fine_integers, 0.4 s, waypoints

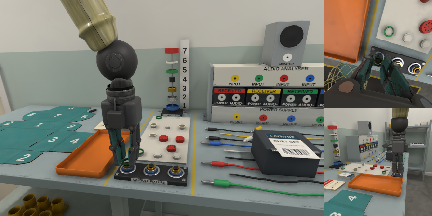R 436 -481 54, -1 0 -100, -46 -89 0, 24. Base. Camera 5 -450 316, 91 -27 -31, -29 -96 -3
43608,-48145,5433,30506,-7379,-123,2390,0,0,0

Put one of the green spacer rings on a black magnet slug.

43631,-48116,4503,30507,-7369,-145,2310,19,0,-3
